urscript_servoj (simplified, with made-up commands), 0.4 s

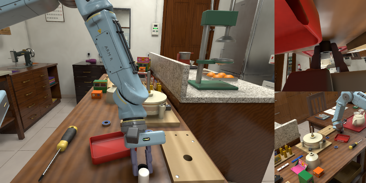R joints 18 61 -14 99 -59 32 -56, 485 -345 18, -20 -52 -83, 94 -35 0, 24. Torso joints 582. Base. Camera 323 -576 312, 53 79 -31, 84 -55 2
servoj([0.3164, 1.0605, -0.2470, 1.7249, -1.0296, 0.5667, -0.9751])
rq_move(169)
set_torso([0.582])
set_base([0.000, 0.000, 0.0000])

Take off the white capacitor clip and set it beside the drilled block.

servoj([0.3158, 1.0605, -0.2476, 1.7253, -1.0300, 0.5662, -0.9741])
rq_move(133)
set_base([0.000, 0.000, 0.0001])
